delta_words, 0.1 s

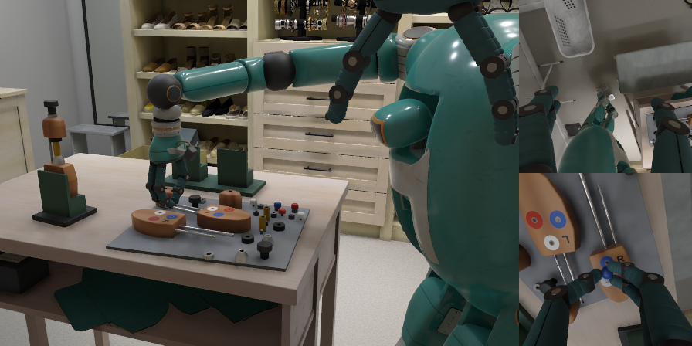R -194 382 996, 0 100 0, -59 0 -81, 7, tips 0 -13 145, 12 11 146, -12 13 146. L 139 83 426, 1 100 0, -85 1 52, 126, tips 0 75 145, 12 -74 147, -12 -74 147. Base. Camera 466, 0 31 95, 100 0 0

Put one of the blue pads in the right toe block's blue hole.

R left 2 down 1 tipaway 0 close 7t500509496i500495498m500492497 L right 0 B500500500
